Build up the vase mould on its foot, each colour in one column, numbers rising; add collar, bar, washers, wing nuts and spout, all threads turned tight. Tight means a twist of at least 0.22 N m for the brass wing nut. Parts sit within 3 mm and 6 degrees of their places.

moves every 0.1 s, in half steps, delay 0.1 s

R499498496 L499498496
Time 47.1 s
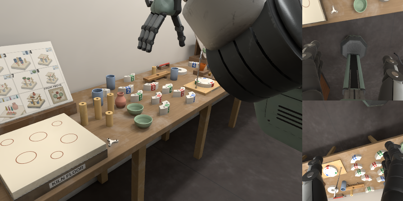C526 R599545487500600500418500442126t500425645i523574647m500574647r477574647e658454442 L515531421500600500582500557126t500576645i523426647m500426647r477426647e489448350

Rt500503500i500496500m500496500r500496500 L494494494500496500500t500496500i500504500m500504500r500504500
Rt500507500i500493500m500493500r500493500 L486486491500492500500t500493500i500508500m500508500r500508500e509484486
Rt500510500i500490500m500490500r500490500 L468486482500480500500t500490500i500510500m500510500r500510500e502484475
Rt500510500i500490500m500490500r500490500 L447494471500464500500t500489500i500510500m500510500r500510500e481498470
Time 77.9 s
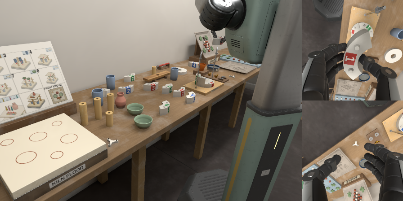C526 R679545625500600500405500469050t500465644i523533646m500533646r477533646e721454565 L608551582500600499418501557026t500521644i523481646m500477646r477480645e546459545

hold
L499496496
L499498497
L497516497
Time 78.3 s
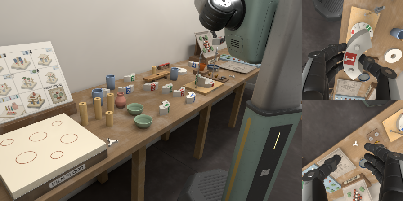C526 R679545625500600500405500469050t500465644i523533646m500533646r477533646e721454565 L608551582500600500418501557026t500521644i523481646m500477646r477480645e546459545

L497540497
L499566497
L501584498501500503500
R499498497 L499590496
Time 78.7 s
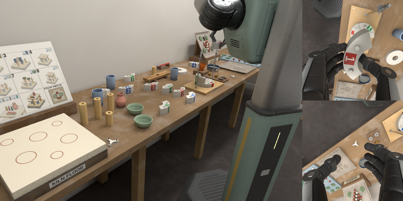C526 R679545625500600500405500469050t500465644i523533646m500533646r477533646e721454565 L608560583500600499418501557026t500521644i523481646m500477646r477480645e546464548

L499592496e513550530
L499590497e513550528
L499590496502498501500e515556529
L499588496e514560526
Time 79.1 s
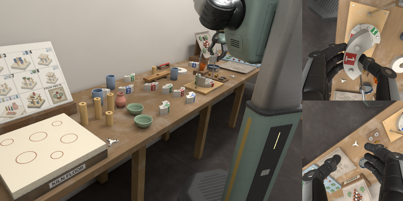C526 R679545625500600500405500469050t500465644i523533646m500533646r477533646e721454565 L608580583499600499418500557026t500521644i523481646m500477646r477480645e548475555

L499582497e514556522
L499558497e512540515
L499534496
L499514497
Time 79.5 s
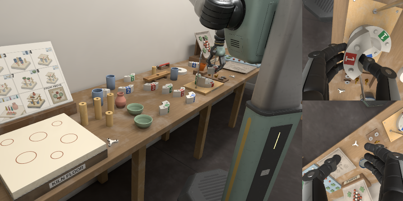C526 R679545625500600500405500469050t500465644i523533646m500533646r477533646e721454565 L608598583499600500417499556026t500521644i523481646m500477646r477480645e551486559

L497502497499500502500
hold
hold
hold
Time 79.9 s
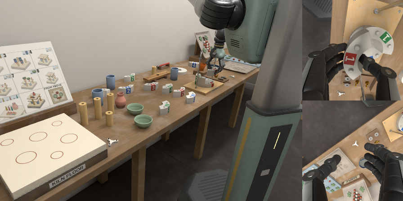C526 R679544625500600500405500469050t500465644i523533646m500533646r477533646e721454565 L608600583498600500417499556026t500521644i523481646m500477646r477480645e552488560

hold
hold
L497496497
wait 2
Lt500479491
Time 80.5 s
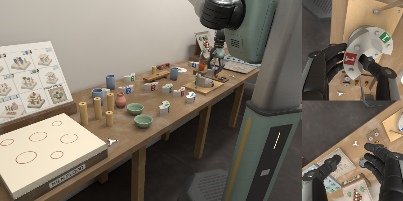C526 R679545625500600500405500469050t500465644i523533646m500533646r477533646e721454565 L608600583498600500417499556026t500521644i523481646m500477646r477480645e551487560

hold
L499506497
L500520500503500499500
L500534500
L498546499
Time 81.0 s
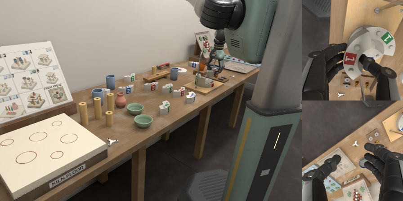C526 R679545625500600500405500469050t500465644i523533646m500533646r477533646e721454565 L608602583498600500417498556026t500521644i523481646m500477646r477480645e552489560

L498546499
L496536501
L496524501
L496518499
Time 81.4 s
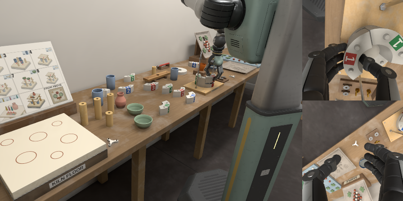C526 R679545625500600500405500469050t500465644i523533646m500533646r477533646e721454565 L607612584498600500417499556026t500521644i523481646m500477646r477480645e553496562

L499510497
hold
hold
L499502497t500483494i500508497m500512496r500507498
Lt500494498i500503499m500504499r500502499
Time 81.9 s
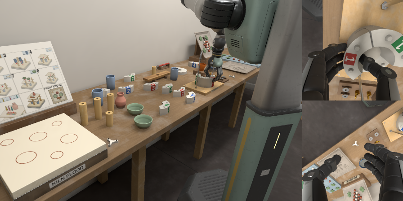C526 R679545625500600500405500469050t500465644i523533646m500533646r477533646e721454565 L607614584498600501417498556026t500521644i523481646m500477646r477480646e553498562

Lt500501500i500499500m500499500r500499500
hold
Lt500501500i500499500r500499500
Lm500499500r500499500
Lt500503500i500497500m500497500r500497500
Lt500507500i500492500m500494500r500494500
Lt500508500
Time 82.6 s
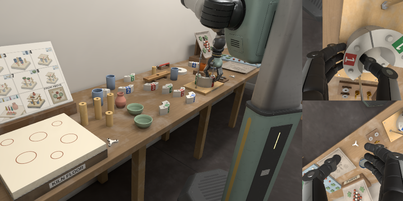C526 R679545625500600500405500469050t500465644i523533646m500533646r477533646e721454565 L607615584498600501417498556032t500524644i523478646m500474646r477478646e553498562

Lt500506501m500497501r500495501
Lt500503501m500500501
hold
hold
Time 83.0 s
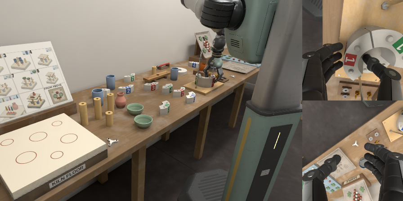C526 R679545625500600500405500469050t500465644i523533646m500533646r477533646e721454565 L607615584498600501417498556044t500531645i523471646m500470647r477472647e553498562

L499482497t500502500i500497500m500498499r500497500
L499460497e498472495
L499430497m500498500e493448489
L496406499e489436483
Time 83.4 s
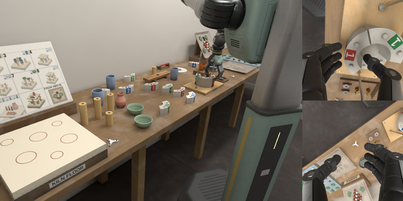C526 R679545625500600499405500469050t500465644i523533646m500533646r477533646e721454565 L607609584498600501417498556046t500532645i523469646m500469646r477469647e553495562

L489394500500496500500e478434478
L478394501500492500500e471436473
L463402504500486500500e464440468
L447408507498480499500
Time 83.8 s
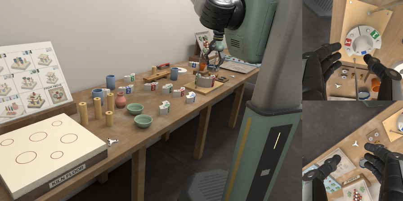C526 R679544625500600500405500469050t500465644i523533646m500533646r477533646e721454565 L604586584498600501415498553047t500533645i523468646m500468647r477469647e547480557

L426422510498472499500
L411440513500466500500
L400464514499462502500
L393480515499458502500
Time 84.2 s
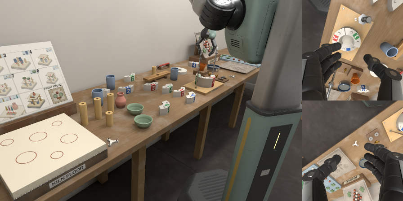C526 R679545625500600500405500469050t500465644i523533646m500533646r477533646e721454565 L590572587499600501407499536047t500533645i523468646m500468647r477469647e534471548

L391496515500458500500e440506466
L391508515500458500500e442510467
L391514515500458500500
L394514514499458502500
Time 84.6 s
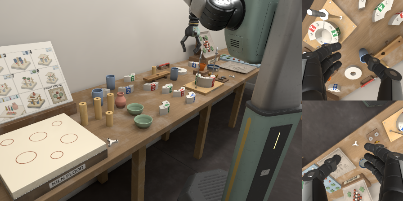C526 R679545625500600500405500469050t500465644i523533646m500533646r477533646e721454565 L567571591499600500400499505047t500533645i523468646m500468647r477469647e520472540

L394516514499458502500
L394516512502460501500
L390516506502458501500e463516472
L392516500502456501500
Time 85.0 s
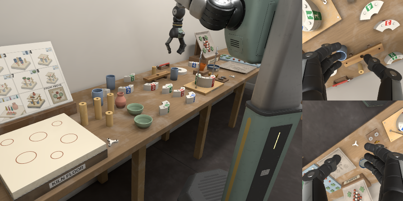C526 R679545625500600500405500469050t500465644i523533646m500533646r477533646e721454565 L543574594499600499404499474047t500533645i523468646m500468647r477469647e510477534

L394516495502456501500
L393516486500456500500
L397516479499456502500
L394516471499454502500
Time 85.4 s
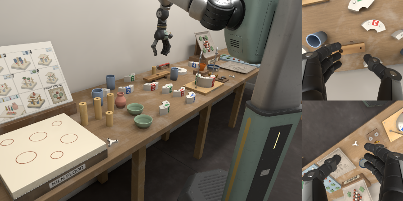C526 R678544625500600500405500469050t500465644i523533646m500533646r477533646e721454565 L517579593500600499420500440047t500533645i523468646m500468647r477469647e501482527

L398516464502454501500e469516462
L401516457502454501500
L407514450501458503500
L407516444499458502500
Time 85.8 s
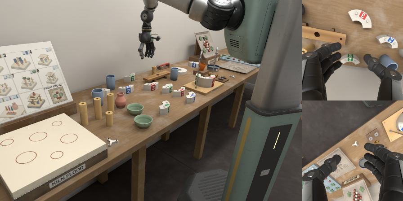C526 R678544625500600500405500469050t500465644i523533646m500533646r477533646e721454565 L495583585500600500446500416047t500533645i523468646m500468647r477469647e493486517

L413514440500458500500
L416514437500458500500
L414514430499458502500e478516448
L416514430501458503500e482514454
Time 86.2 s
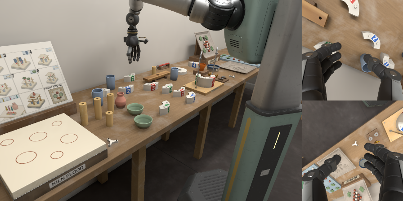C526 R678544625500600500405500469050t500465644i523533646m500533646r477533646e721454565 L475586572501600499475500403047t500533645i523468646m500468647r477469647e487491505

L420514432501458503500
L419516429499458502500
L418520431500460500500
L419524434500460500500
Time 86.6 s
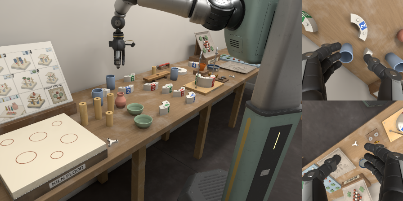C526 R678544625500600500405500469050t500465644i523533646m500533646r477533646e721454565 L457590557500600500507500400047t500533645i523468646m500468647r477469647e483495493

L421532434499460502500
L426540438501462503500e494538487
L434552445501468503500e496542499
L446562454499474502500e498540512
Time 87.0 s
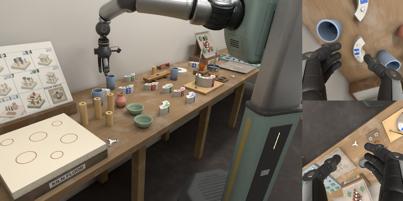C526 R678544625500600500405500469050t500465644i523533646m500533646r477533646e721454565 L439599544501600500536500407047t500533645i523468646m500468647r477469647e481502488

L470556470499484502500e498538512
L491540488499492502500
L499518496
L503504499502500501500
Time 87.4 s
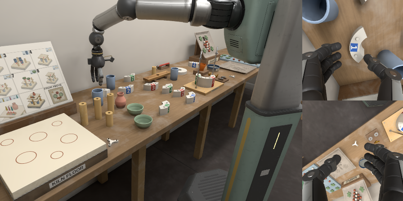C526 R678544625500600500405500469050t500465644i523533646m500533646r477533646e721454565 L433610538500600499546499411047t500533645i523468646m500468647r477469647e481509489

hold
L503496499
hold
hold
L504496499
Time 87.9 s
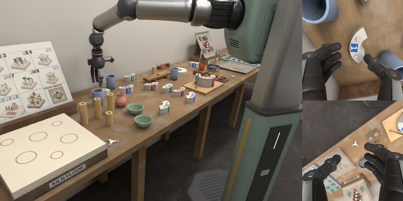C526 R678544625500600500405500469050t500465644i523533646m500533646r477533646e721454565 L433610539500600500546500411047t500533645i523468646m500468647r477469647e481510489

L506496500
hold
hold
hold
L505510493
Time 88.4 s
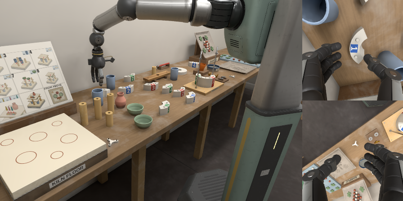C526 R678544625500600500405500469050t500465644i523533646m500533646r477533646e721454565 L433610539500600500546500411047t500533645i523468646m500468647r477469647e481510489

L507526487500498500500
L507548487500496500500
L505560491
L504550495
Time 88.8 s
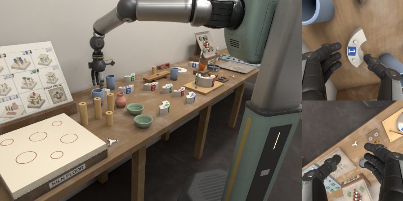C526 R678544625500600500405500469050t500465644i523533646m500533646r477533646e721454565 L434614537500600500547500412047t500533645i523468646m500468647r477469647e481512489

L503534497
L503514499
L503502499
hold
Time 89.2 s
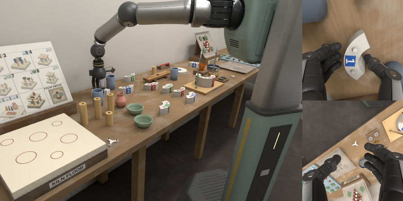C526 R678544625500600500405500469050t500465644i523533646m500533646r477533646e721454565 L434625537500600500547500412047t500533645i523468646m500468647r477469647e481516491

Lt500498500i500501501m500502500r500502500
Lt500495500i500504501m500506500r500505500
Lt500492500i500508500m500509500r500509500
Lt500489500i500511500m500511500r500511500
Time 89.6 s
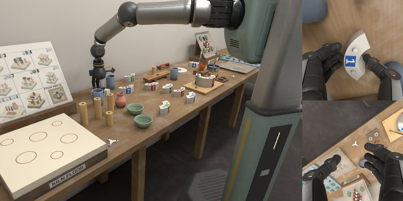C526 R678544625500600500405500469050t500465644i523533646m500533646r477533646e721454565 L434625537500600500547500412044t500532645i523469647m500470647r477470647e481516491

Lt500495500i500506500m500506500r500505500
Lt500495500i500505500m500502500r500505500
Lt500495498i500503499m500505498r500503499
Lt500483493i500508497m500511496r500509497
Lt500473488i500513495m500517494r500513495
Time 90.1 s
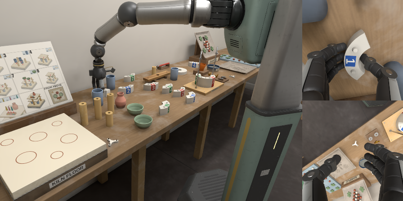C526 R678544625500600500405500469050t500465644i523533646m500533646r477533646e721454565 L434625537500600500547500412030t500524645i523479647m500476647r477479647e481516491

Lt500473488r500513496
Lt500475489m500517495
hold
Lt500476490
L503494499t500477490i500511497r500512496
L503480499m500516495
L504460499i500510497r500511496
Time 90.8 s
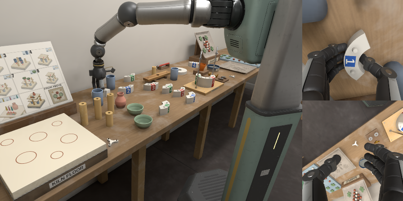C526 R678544625500600500405500469050t500465644i523533646m500533646r477533646e721454565 L434625537500600500547500412027t500522644i523481646m500477647r477481646e481516491

L510428501t500478491
L518402504
L528392510500504500500
L542396515498506499500
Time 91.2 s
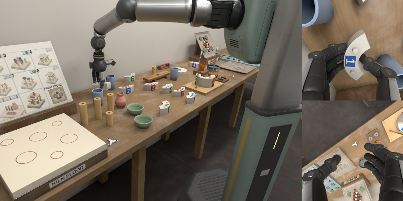C526 R678544625500600500405500469050t500465644i523533646m500533646r477533646e721454565 L435611537500600501547501412027t500522644i523481646m500477647r477481646e480511485

L558410522498506499500
L573424528500508500500t500479491
L584440532500510500500e502476494
L593452537498512499500e503466510
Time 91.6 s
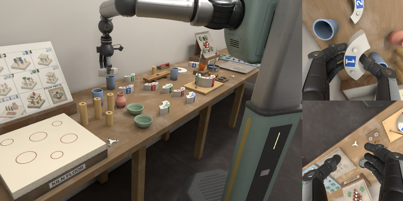C526 R678544625500600500405500469050t500465644i523533646m500533646r477533646e721454565 L447592542500600501543501410027t500522644i523481646m500477647r477481646e480505478

L597468536498512499500e502476518
L603482538500512500500e503482522
L602492540500510500500
L604494541501512498500
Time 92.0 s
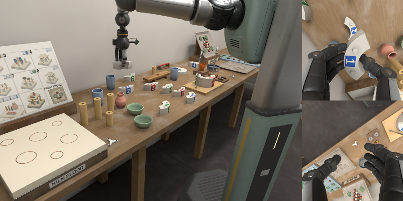C526 R678544625500600500405500469050t500465644i523533646m500533646r477533646e721454565 L468585550499600500534500406027t500522644i523481646m500477647r477481646e480500480

L603498538501512498500e507480547
L601498538500512500500
L602496540500512500500e514472562
L604498541501512498500e520466569
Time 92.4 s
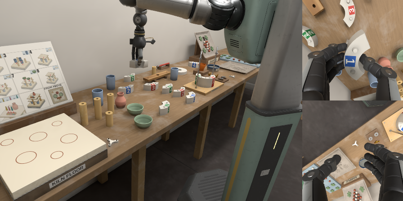C526 R678544625500600500405500469050t500465644i523533646m500533646r477533646e721454565 L490584559499600500526500403027t500522644i523481646m500477647r477481646e482496489

L601498540501512498500e524472572
L603496538500512500500e527480575
L603498538500512500500e532486579
L603498538500512500500e537488581
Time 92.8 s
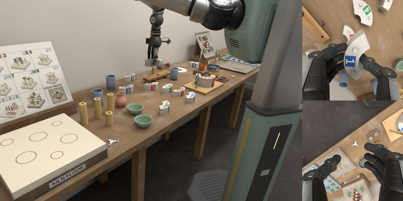C526 R678544625500600500405500469050t500465644i523533646m500533646r477533646e721454565 L513584568498600500517500401027t500522644i523481646m500477647r477481646e487490505

L602498540501512498500e544486581
L603498538501514498500
L603496538500514500500
L601496540500512500500
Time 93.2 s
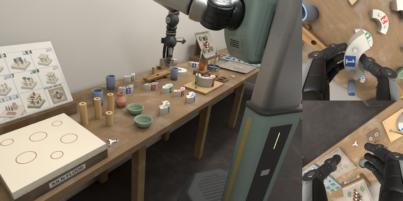C526 R678544625500600500405500469050t500465644i523533646m500533646r477533646e721454565 L536584577498600499507500400027t500522644i523481646m500477647r477481646e496487522

L601498540501512498500
L603498538503512499500e572496572
L600498535502512501500e576494567
L599498537500512500500e581500565
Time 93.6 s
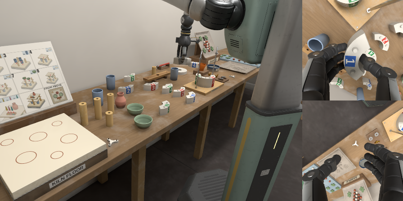C526 R679545625500600500405500469050t500465644i523533646m500533646r477533646e721454565 L555584585498600499499499400027t500522644i523481646m500477647r477481646e510487539

L599502537500512500500e585506560
L599508537500512500500e589510555
L597516536501512498500e590518551
L596524536503512499500e592524545
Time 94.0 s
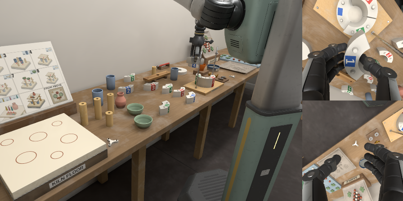C526 R679545625500600500405500469050t500465644i523533646m500533646r477533646e721454565 L578585593497600499489499401027t500522644i523481646m500477647r477481646e529487552

L584542532502510501500e589532537
L568554524500508500500
L542552513501506498500
L513538505503502499500
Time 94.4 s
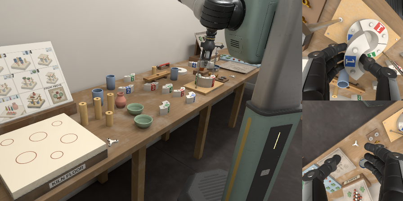C526 R679545625500600500405500469050t500465644i523533646m500533646r477533646e721454565 L599595602497600499481498402027t500522644i523481646m500477647r477481646e548494561

L501522498
hold
hold
hold
